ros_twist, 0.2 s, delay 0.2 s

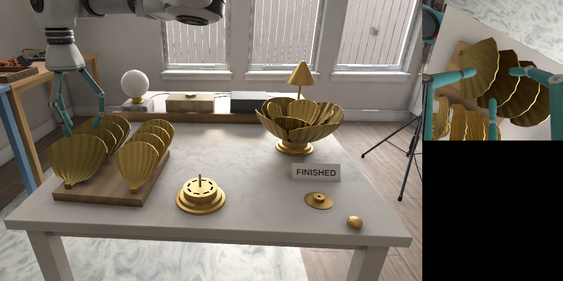R 516 -6 141, -4 1 -100, 99 -15 -4, 68, tips 0 -40 200, 35 20 199, -35 20 199. Base. Camera -160 -340 418, 90 -1 -43, -2 -100 -1

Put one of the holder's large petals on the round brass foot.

twist: {linear: {x: -0.046, y: -0.025, z: -0.052}, angular: {x: 0.00, y: 0.00, z: 0.00}}
gripper: {position: 0.067}
thumb: {thumb_x: 0.000, thumb_y: 0.000, thumb_z: 0.000}
index: {index_x: 0.000, index_y: 0.000, index_z: 0.000}
middle: {middle_x: 0.000, middle_y: 0.000, middle_z: 0.000}
cmd_vel: {linear: {x: 0.000, y: 0.000}, angular: {z: 0.00}}
